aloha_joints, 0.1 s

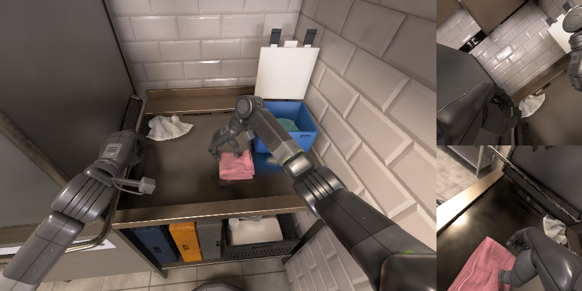R joints 53 10 -35 61 57 -90 -58, 546 -86 927, -1 -18 -98, 8 98 -18, 53, tips 15 13 124, 21 81 125, 4 81 125, -13 81 122, -27 84 109. L joints 16 38 -26 137 -2 -68 44, 463 179 1077, 61 -5 -79, -79 7 -61, 19, tips 15 -30 124, 21 -64 125, 4 -64 125, -13 -64 122, -28 -65 109. Torso joints 382. Base. Head -6 46. Camera 73 -7 1475, 69 -7 -72, -10 -100 0
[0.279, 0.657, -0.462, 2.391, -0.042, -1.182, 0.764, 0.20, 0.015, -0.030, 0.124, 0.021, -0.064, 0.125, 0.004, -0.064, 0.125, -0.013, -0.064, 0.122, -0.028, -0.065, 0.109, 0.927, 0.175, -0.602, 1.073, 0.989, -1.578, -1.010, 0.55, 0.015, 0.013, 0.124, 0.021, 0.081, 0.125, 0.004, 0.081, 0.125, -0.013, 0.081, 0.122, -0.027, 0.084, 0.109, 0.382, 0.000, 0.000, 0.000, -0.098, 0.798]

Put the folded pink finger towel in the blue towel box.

[0.279, 0.657, -0.462, 2.390, -0.042, -1.182, 0.764, 0.20, 0.015, -0.030, 0.124, 0.021, -0.064, 0.125, 0.004, -0.064, 0.125, -0.013, -0.063, 0.121, -0.028, -0.065, 0.109, 0.926, 0.161, -0.620, 1.059, 0.959, -1.562, -0.979, 0.44, 0.015, 0.019, 0.124, 0.021, 0.076, 0.125, 0.004, 0.077, 0.125, -0.013, 0.076, 0.121, -0.027, 0.080, 0.109, 0.382, 0.000, 0.000, 0.000, -0.097, 0.799]
